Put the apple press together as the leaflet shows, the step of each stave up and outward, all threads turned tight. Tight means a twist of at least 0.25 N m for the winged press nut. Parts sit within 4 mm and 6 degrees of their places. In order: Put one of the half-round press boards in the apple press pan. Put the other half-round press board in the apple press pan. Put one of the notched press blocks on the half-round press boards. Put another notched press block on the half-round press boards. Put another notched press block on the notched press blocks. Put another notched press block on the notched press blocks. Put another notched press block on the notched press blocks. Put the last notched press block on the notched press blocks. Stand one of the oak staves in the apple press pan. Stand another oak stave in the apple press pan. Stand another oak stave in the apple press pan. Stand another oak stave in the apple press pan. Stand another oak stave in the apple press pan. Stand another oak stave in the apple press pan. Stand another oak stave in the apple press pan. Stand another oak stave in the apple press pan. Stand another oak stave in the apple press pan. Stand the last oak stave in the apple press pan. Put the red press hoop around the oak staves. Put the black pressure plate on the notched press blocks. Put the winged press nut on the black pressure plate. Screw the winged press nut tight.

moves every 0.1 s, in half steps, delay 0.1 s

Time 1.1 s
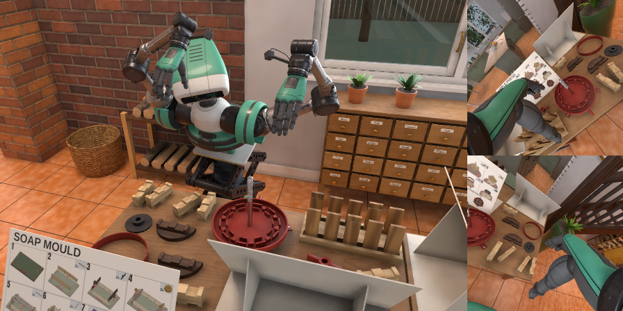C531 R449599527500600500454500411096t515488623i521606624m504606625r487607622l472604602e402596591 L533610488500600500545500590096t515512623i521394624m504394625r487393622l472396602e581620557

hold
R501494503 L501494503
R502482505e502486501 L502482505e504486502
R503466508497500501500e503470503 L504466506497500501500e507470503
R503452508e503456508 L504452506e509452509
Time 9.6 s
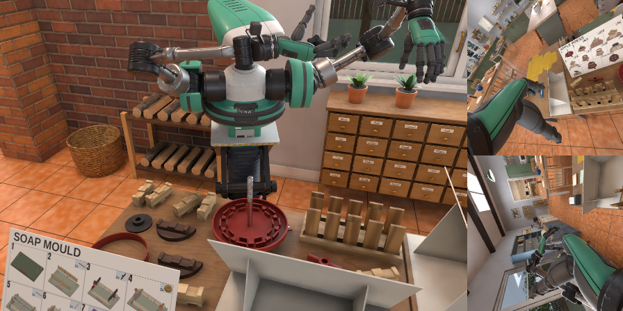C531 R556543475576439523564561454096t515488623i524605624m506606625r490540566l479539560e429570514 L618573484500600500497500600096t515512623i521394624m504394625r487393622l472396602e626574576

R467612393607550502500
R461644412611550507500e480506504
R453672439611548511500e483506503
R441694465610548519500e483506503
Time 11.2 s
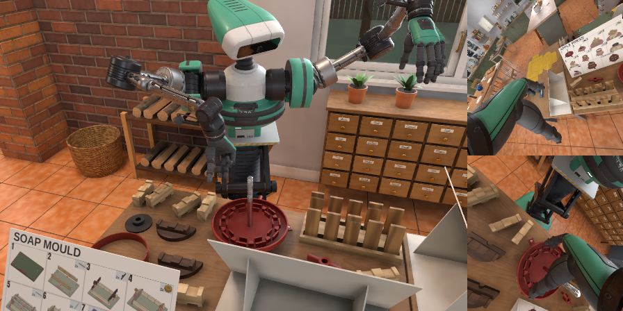C531 R479650479493593464530537588096t515488623i524605624m506606625r490540566l479539560e411580518 L618573484500600500497500600096t515512623i521394624m504394625r487393622l472396602e626574576

R443502558545506516500e490510502
R453496551540504514500
R461492542534502511500
R469492534529502509500
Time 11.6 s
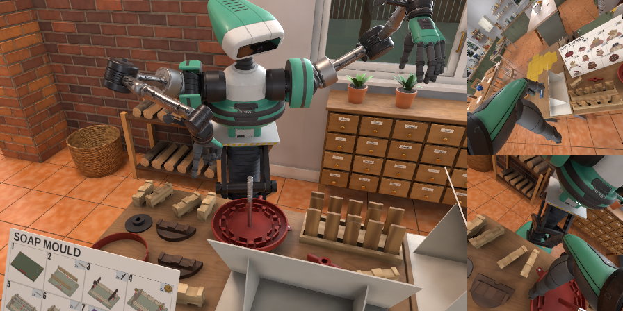C531 R468650492483598493530512595096t515488623i524605624m506606625r490540566l479539560e408583519 L618573484500600500497500600096t515512623i521394624m504394625r487393622l472396602e626574576

R476492524524500506500
R483492519516500503500
R488494512510500502500
hold
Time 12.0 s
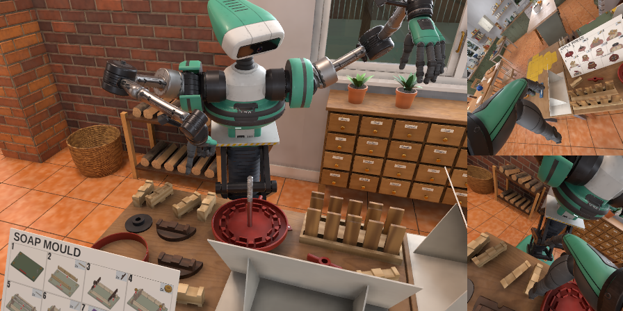C531 R464648497481598505530501596096t515488623i524605624m506606625r490540566l479539560e407584520 L618573484500600500497500600096t515512623i521394624m504394625r487393622l472396602e626574576

hold
hold
R498506495t500505501i500491501m500494500
R497512488t500511501i500486501m500489500
R494520480t500511501i500487500m500488500e511502490
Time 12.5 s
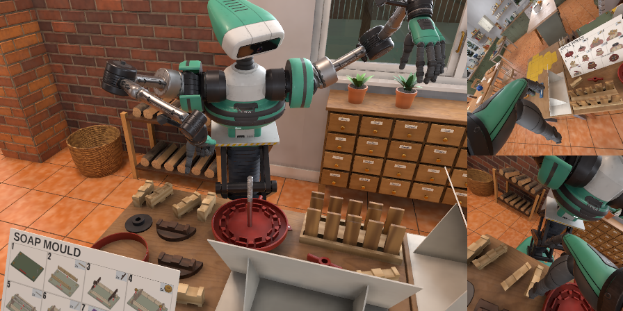C531 R463649496480598506530500596095t515491624i524599625m506603625r490540566l479539560e407585519 L618573484500600500497500600096t515512623i521394624m504394625r487393622l472396602e626574576

R492526474t500512500i500489500m500488500
R489534466500500500500t500512500i500488500m500488500
R487540461t500512500i500488500m500488500
R485546456t500512500i500490500m500488500
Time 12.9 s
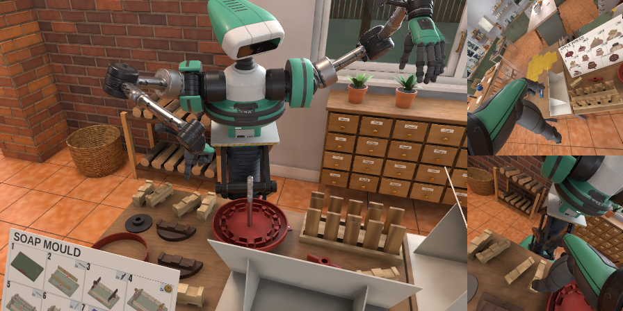C531 R461656489480598506530500595058t515509624i524580625m506584625r490540566l479539560e410587516 L618573484500600500497500600096t515512623i521394624m504394625r487393622l472396602e626574576

R487548452500500500500t500510500i500495500m500493500
R487548452t500503500i500497500m500495500e525524474
R485548451t500503500m500497500e529518474
R485550451i500498500
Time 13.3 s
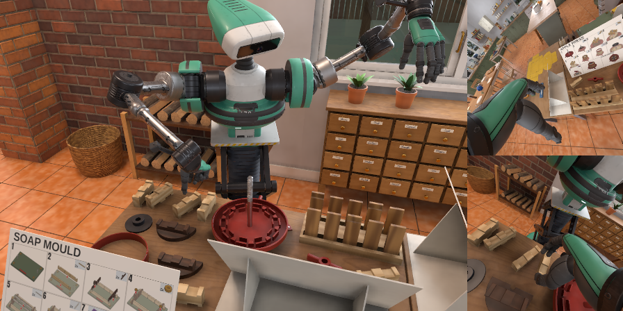C531 R459665481480598507530499595044t515517624i524575625m506576625r490540566l479539560e415592511 L618573484500600500497500600096t515512623i521394624m504394625r487393622l472396602e626574576

R487550452t500510498i499494499m500495498r500500498l500500498
R487546457t500501500i500499500m500499500r500499500l501500500
R488540459i500502500r500500501l500500501
R487534466r500500501l500500501
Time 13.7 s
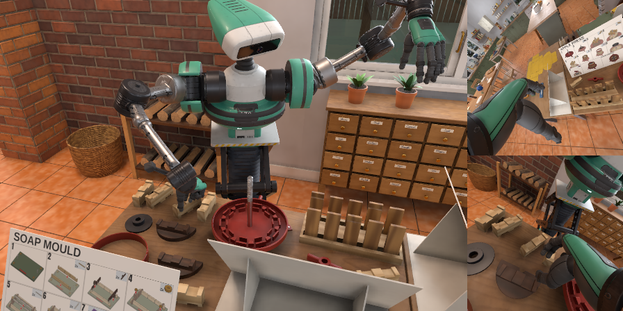C531 R456675471480598507530499595036t515522624i524572625m506573625r490540565l479539559e420599506 L618573484500600500497500600096t515512623i521394624m504394625r487393622l472396602e626574575

R491528472
R493522477
R495518482
R495514487
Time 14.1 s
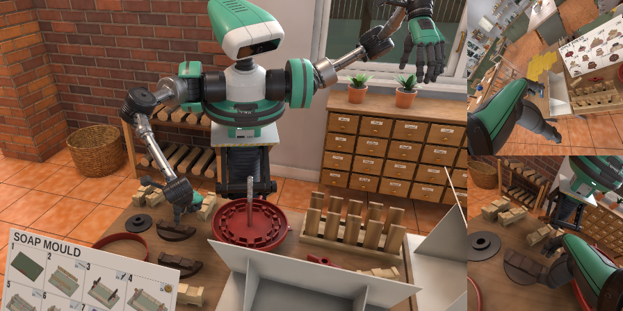C531 R454681465480598507530499595040t515519624i524574625m506574625r490540566l479539560e424603504 L618573484500600500497500600096t515512623i521394624m504394625r487393622l472396602e626574576

R496512489
hold
hold
hold
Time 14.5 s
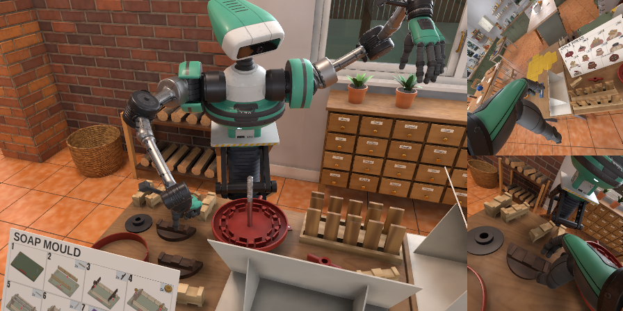C531 R453683464480598506530500595040t515519624i524574625m506574625r490540566l479539560e425605503 L618573484500600500497500600096t515512623i521394624m504394625r487393622l472396602e626574575

R500510504e505496498
R501522507500502500500e503504499
R501530507e498520499
R500532504e496530500
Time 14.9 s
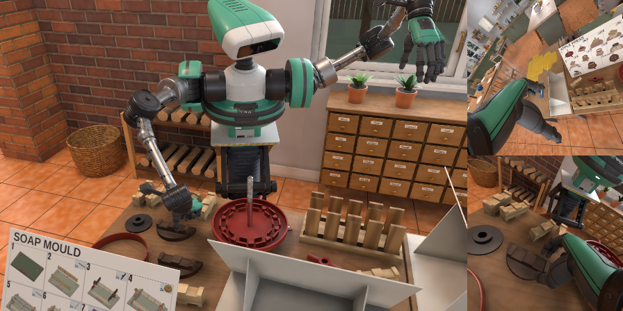C531 R453687465480598507530500595040t515519624i524574625m506574625r490540566l479539560e425606503 L618573484500600500497500600096t515512623i521394624m504394625r487393622l472396602e626574576

R500526500e497524501
R498520499
R500512500
hold
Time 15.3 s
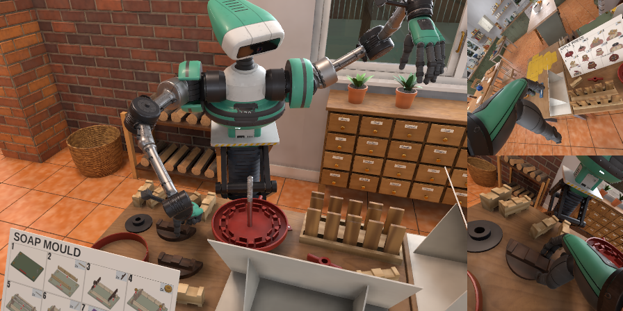C531 R453691465480598507531499595040t515519624i524574625m506574625r490540566l479539560e425610503 L618573484500600500497500600096t515512623i521394624m504394625r487393622l472396602e626574576

hold
Rm500501501
hold
R500502500
R500500500
Rm500502501
R498500499
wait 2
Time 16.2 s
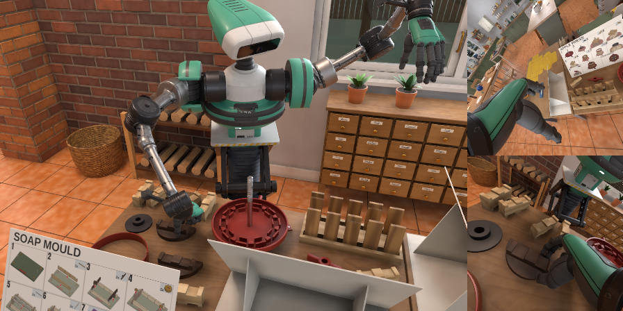C531 R453691465480598507531500595040t515519624i524574625m506574625r490540566l479539560e425610503 L618573484500600500497500600096t515512623i521394624m504394625r487393622l472396602e626574576

Rt500503500i500498500m500498500
Rt500505500i500496500m500495500
Rt500505500i500496500
R500500500t500505500i500496500m500495500
Rt500504500i500496500m500495500
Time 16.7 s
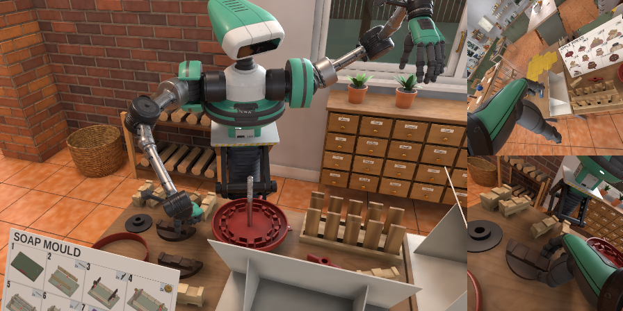C531 R453691465480598507531500595031t515524624i524570625m507570625r490540566l479539560e425610503 L618573484500600500497500600096t515512623i521394624m504394625r487393622l472396602e626574576

Rt500504500i500496500m500495500
Rt500504500i500496500m500495500
Rt500501500i500501500m500499500
Rt500508498i499497499m499497499r500500499l500500499
Rt501517495i499493498m499493497r500500497l501500497
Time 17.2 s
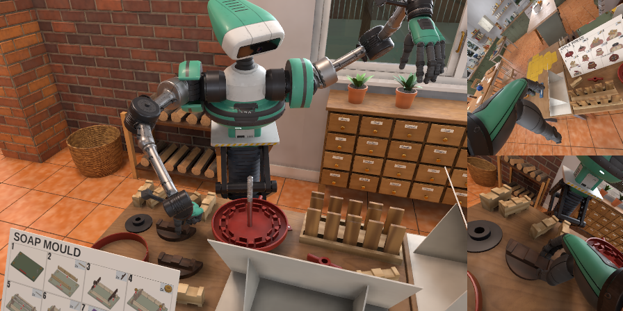C531 R453691465480598507531500595024t515527625i523567625m506567625r490540565l479539559e425610503 L618573484500600500497500600096t515512623i521394624m504394625r487393622l472396602e626574576

Rt502522493i499490497m499490496
Rm500490496r500500497l501500497
R500494500i499490497m500489496r500500497
R500480500r500500497l500500498
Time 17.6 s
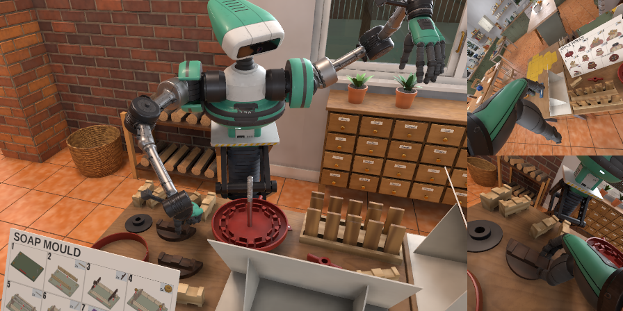C531 R453690465480598507531500595023t515528624i524566625m507566625r490540562l479539556e425610503 L618573484500600500497500600096t515512623i521394624m504394625r487393622l472396602e626574576

R500462500500504500500r500500497l500500498
R504444502499516502500
R507432503499528502500r500501497l500501498e476466513
R511432505500544500500e470464517
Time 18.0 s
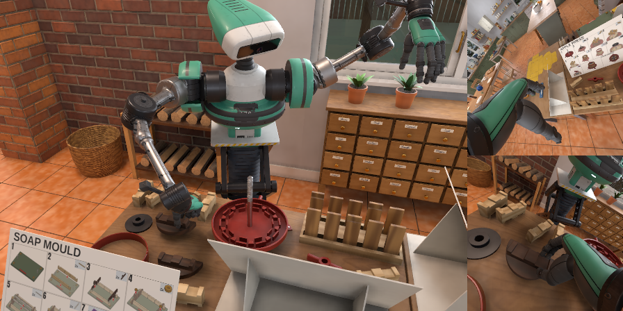C531 R454680465480598508540501592023t515528624i524566625m507566625r490540559l479540554e422605505 L618573484500600500497500600096t515512623i521394624m504394625r487393622l472396602e626574576

R515440505500558500500e463470523
R519446506500568500500r499501499l500501498e452484529
R523446508499572502500e445490534
R527448512499572502500e442490540
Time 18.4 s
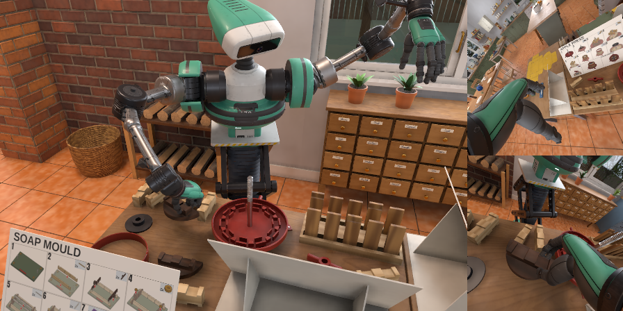C531 R458669466485598515576502565023t515528624i524566625m507566625r490541557l478541551e412600510 L618573484500600500497500600096t515512623i521394624m504394625r487393622l472396602e626573576

R534452513500574500500r500501499l500501499e445484543
R537454515500574500500e447478548
R540460518500574500500e452476546
R544464520500574500500e458478549
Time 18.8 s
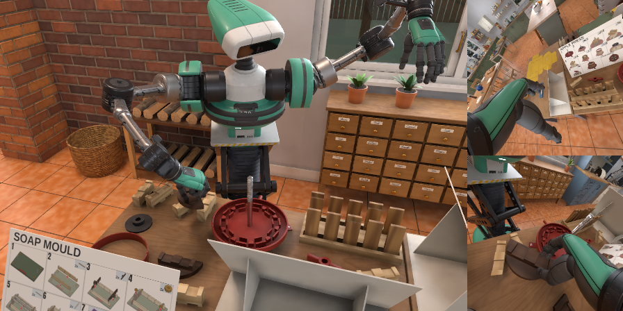C531 R466659469493598521598503518023t515528624i524566625m507566625r490542556l478542550e402596520 L618572484500600500497500600096t515512623i521394624m504394625r487393622l472396602e626573576

R545470523500574500500
R547476523502574501500e464492545
R547482526502574501500e470494541
R549490527501574503500
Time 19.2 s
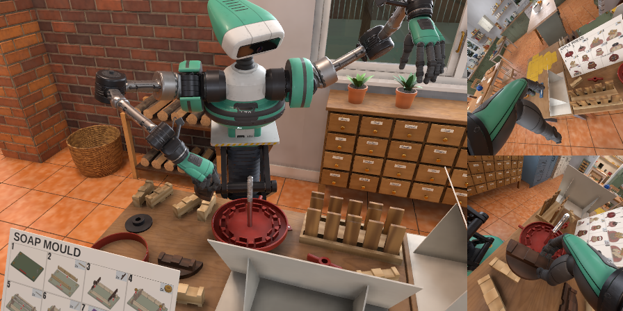C531 R477654475505597523592505460023t515528624i524566625m507566625r490542556l478542550e395594529 L618573484500600500497500600096t515512623i521394624m504394625r487393622l472396602e626574576

R550496529501572503500e486484526
R548500529500570500500e497478516
R547506526501570498500
R545514523503568499500e518472489
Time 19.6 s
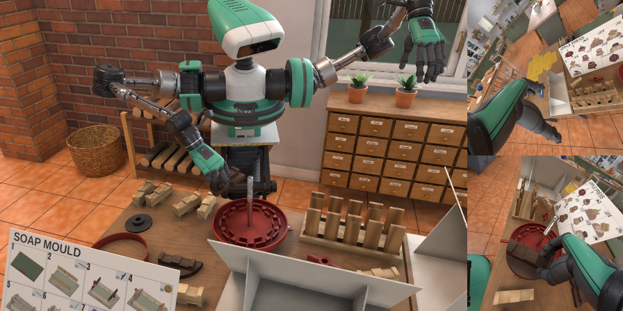C531 R486655480513597519566506425023t515528624i524566625m507566625r490542556l478542550e394589533 L618573484500600500497500600096t515512623i521394624m504394625r487393622l472396602e626574576

R545520518503568499500e524490471
R543526511503570499500e534502454
R543532502501572498500e554498439
R540536490501574498500e571490431
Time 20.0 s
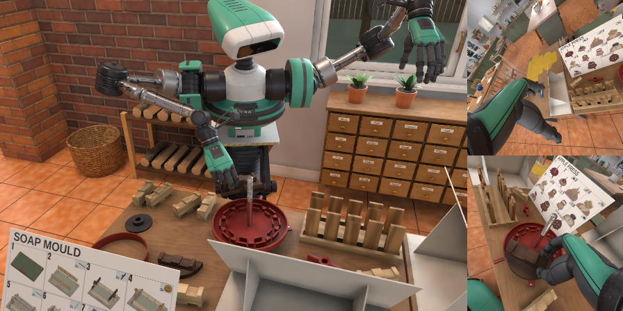C531 R495660482521597513523508403023t515528624i524566625m507566625r490542556l478542550e401587524 L618573484500600500497500600096t515512623i521394624m504394625r487393622l472396602e626574576

R535540481501572498500e581498429
R527542475501564498500e579506437
R520544472501552498500e572510449
R511538472500536500500e554516463
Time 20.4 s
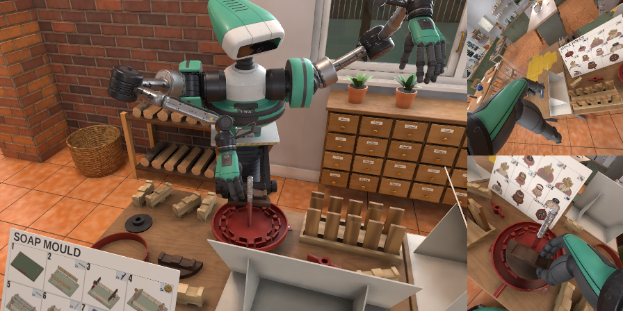C531 R501669477525597503479508403023t515528624i524566625m507566625r490542556l478542550e417587511 L618573484500600500497500600096t515512623i521394624m504394625r487393622l472396602e626574576

R506530476500522500500
R503520484
R500514489500504500500
R499506493
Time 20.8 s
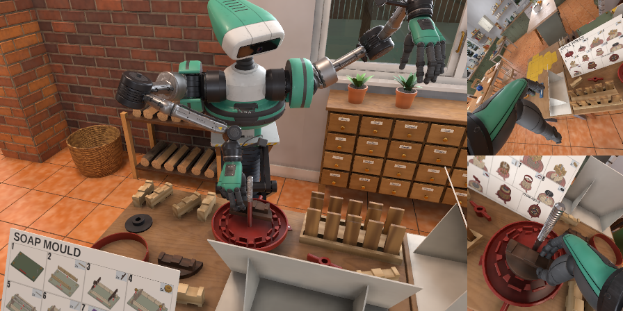C531 R502674473525597501469508405023t515528624i524566625m507566625r490542556l478542550e421590508 L618573484500600500497500600096t515512623i521394624m504394625r487393622l472396602e626574576

R499502497
hold
hold
R500504500
R500508500
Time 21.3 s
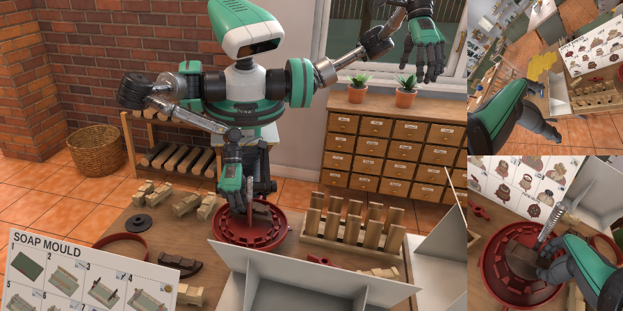C531 R502674472525597500469508405023t515528624i524566625m507566625r490542556l478542550e421591507 L618573484500600500497500600096t515512623i521394624m504394625r487393622l472396602e626574576

R500512500501500498500
R498512499
R498512499498500499500
R499510497495500502500
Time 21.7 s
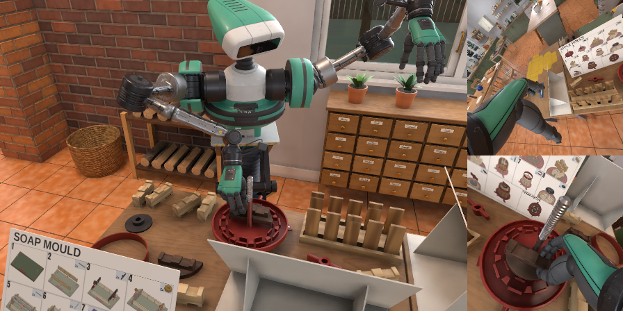C531 R502677472525597501469509405023t515528624i524566625m507566625r490542556l478542550e421593507 L618573484500600500497500600096t515512623i521394624m504394625r487393622l472396602e626574576

R501516503489500504500
R502520505485500504500
R502514505
R501504503496500500500
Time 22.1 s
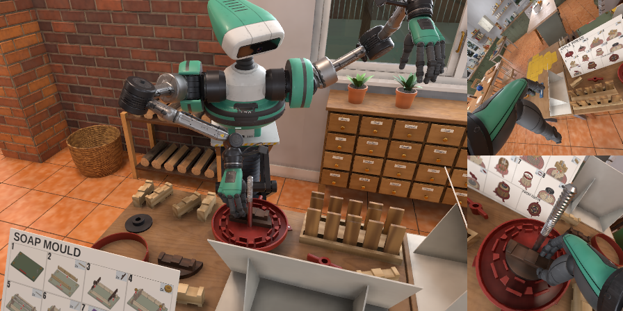C531 R502681472523597493469501405023t515528624i524566625m507566625r490542556l478542550e424594505 L618573484500600500497500600096t515512623i521394624m504394625r487393622l472396602e626574576

Re504492500
hold
hold
R500502500t501516495i499493498m499492497r500501500
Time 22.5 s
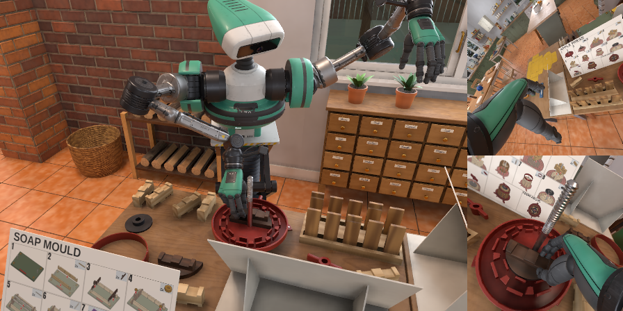C531 R502681472523597492469500405023t515528624i524566625m507566625r490542556l478542550e424593505 L618573484500600500497500600096t515512623i521394624m504394625r487393622l472396602e626574576

Rt500505499i500498500m500497500r500501500
Rt500499500i500501500m500501500r500499500
Rt500499500i500501500r500499500
Rt500499500i500502500m500502500
Rt500498500i500502500m500503500
Rt500495500i500504500m500506501r500500501l500499501
Rm500506501r500499502l500499503
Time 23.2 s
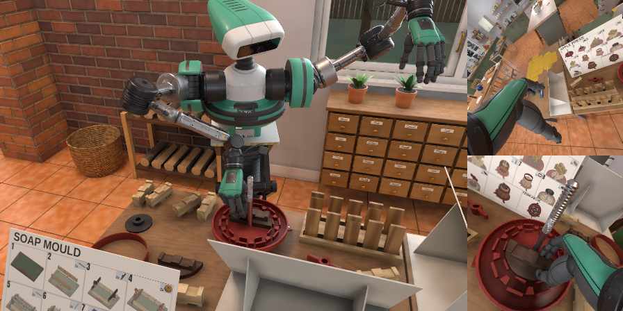C531 R502681473523597492469500405030t515524624i524570625m507568624r490542556l478542551e425594505 L618573484500600500497500600096t515512623i521394624m504394625r487393622l472396602e626574576

Rt500497500m500506501r500499506l501497504
Rm500506501r500499504l501498505
R498498499l501499503
R500484500m499505502r500500502
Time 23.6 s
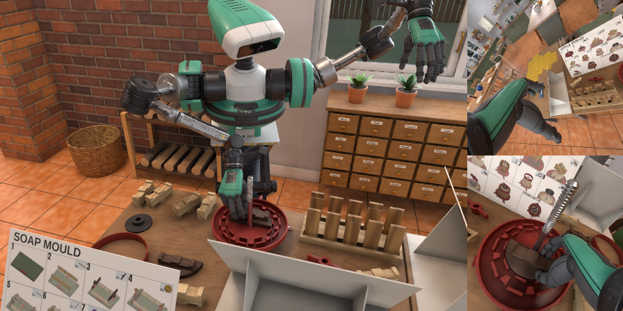C531 R502681473523597492469500405036t515521624i524572625m507573625r490541561l479539556e424594505 L618573484500600500497500600096t515512623i521394624m504394625r487393622l472396602e626574576

R500468500l500500502
R496462498m500499500r500500502
R490468493m500497499r500500502l500500502
R472476479m500496499r500500502
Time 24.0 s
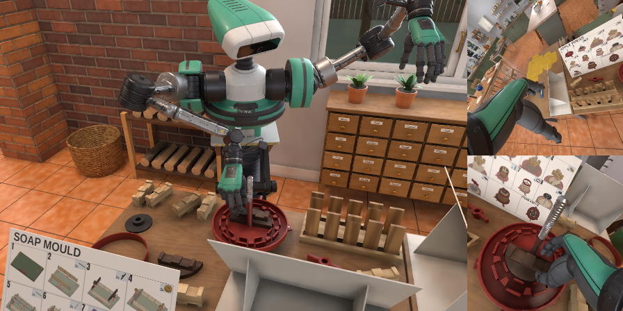C531 R501674472523597492469500405037t515521624i524572625m506575626r490541564l478539558e422591507 L618573484500600500497500600096t515512623i521394624m504394625r487393622l472396602e626574576

R451484462m500498500r500500502l501500502e460490526
R426492446
R407498434499500502500l500500501
R397508427501500503500e428530542
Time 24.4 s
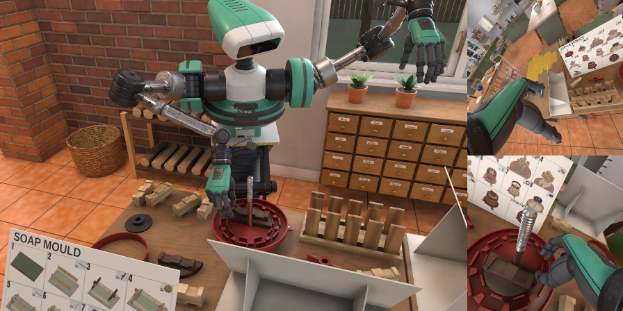C531 R485673460522597493469500405036t515521624i524572625m506573625r490541566l479539560e411590514 L618573484500600500497500600096t515512623i521394624m504394625r487393622l472396602e626574576

R397516427501498503500e433550540 Le500500500
R396526429e447552535
R397528427499498502500
R401528428
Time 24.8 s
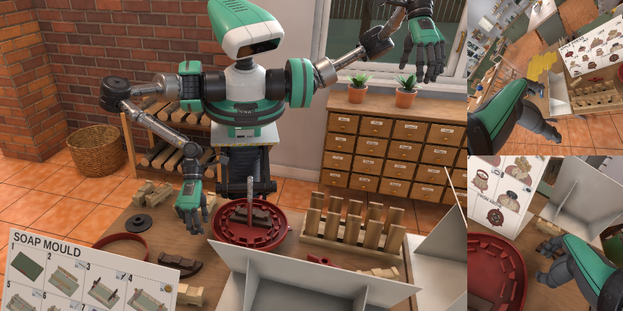C531 R467677447521597494470501404036t515521624i524572625m506573626r490541566l478539560e399599521 L618573484500600500497500600096t515512623i521394624m504394625r487393622l472396602e626574576

R407524434499500502500e483528514
R422522445499500502500e486526511
R440516457
R460512473
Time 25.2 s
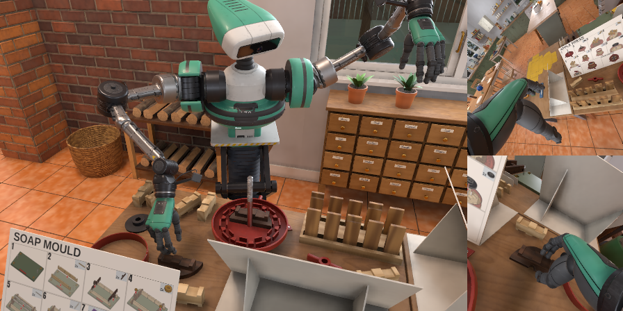C531 R449682434521598494471500404036t515521624i524572625m506573626r490541566l478539560e397604524 L618572484500600500497500600096t515512623i521394624m504394625r487393622l472396602e626574576

R475508482
R488504492
hold
R500498500
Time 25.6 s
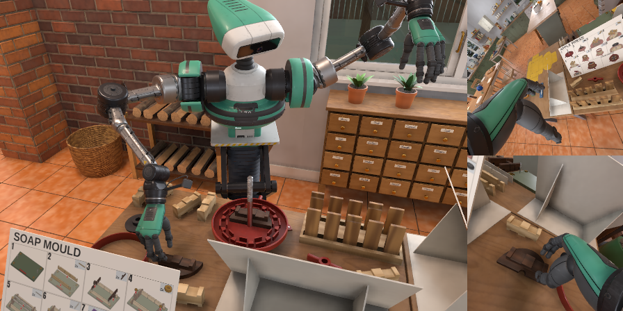C531 R447683433521598494471500404036t515521624i524572625m506573626r490541566l478539560e397605524 L618573484500600500497500600096t515512623i521394624m504394625r487393622l472396602e626574576

hold
R500500500t500498500i500503500m500502500
R502512501501500503500
R502522501
R503528499
R501528498
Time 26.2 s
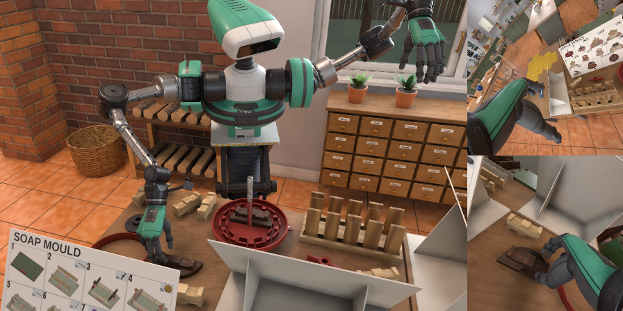C531 R447686433519598494471500404040t515519624i524575625m506575626r490541566l478539560e398606522 L618573484500600500497500600096t515512623i521394624m504394625r487393622l472396602e626574576

R500526500
R500520500
hold
R500504500
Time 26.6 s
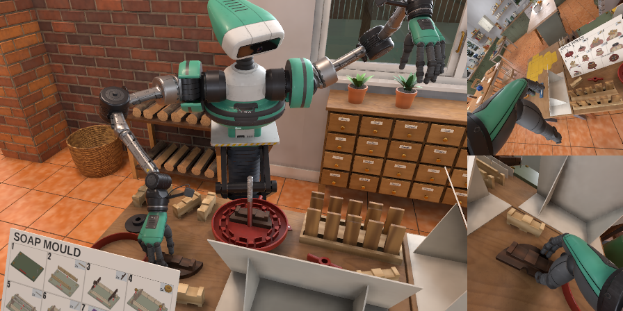C531 R447691433519598494471500404040t515519624i524575625m506574625r490541566l478539560e398608521 L618573484500600500497500600096t515512623i521394624m504394625r487393622l472396602e626574576

hold
hold
Rt500506500i500496500m500495500
hold
R501502503t500505500i500496500
